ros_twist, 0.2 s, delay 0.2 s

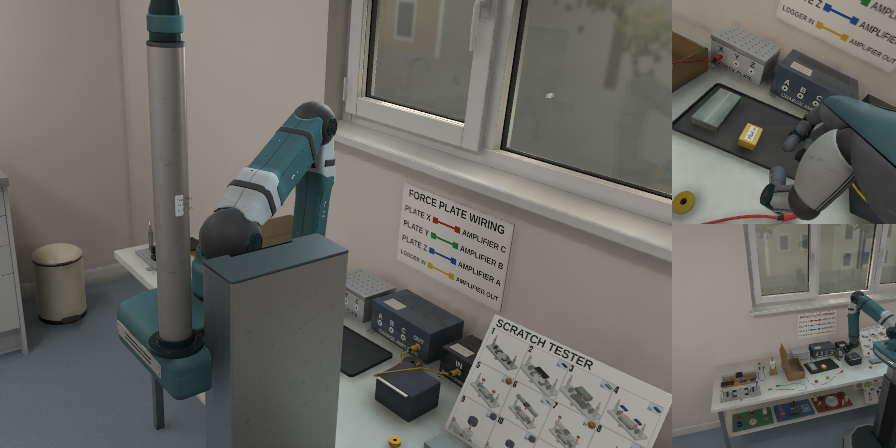R 252 -367 149, 34 3 -94, -4 -100 -5, 12, tips 17 28 107, 18 66 108, 6 43 74. Base. Camera -938 590 1012, 71 -60 -36, -63 -78 6

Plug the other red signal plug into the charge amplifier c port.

twist: {linear: {x: -0.049, y: -0.007, z: -0.038}, angular: {x: -0.21, y: 0.44, z: 0.51}}
gripper: {position: 0.011}
thumb: {thumb_x: 0.000, thumb_y: 0.000, thumb_z: 0.000}
index: {index_x: 0.000, index_y: 0.000, index_z: 0.000}
middle: {middle_x: 0.000, middle_y: 0.000, middle_z: 0.000}
cmd_vel: {linear: {x: 0.000, y: 0.000}, angular: {z: 0.00}}
